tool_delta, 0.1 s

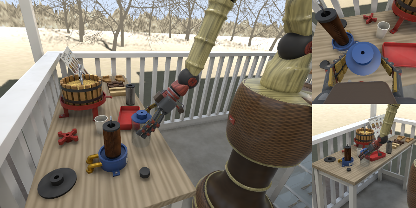R -39 407 586, -65 75 -14, -20 1 98, 99. Camera 492, 3 45 89, 100 -6 0

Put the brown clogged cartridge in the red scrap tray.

R500500476500500500513
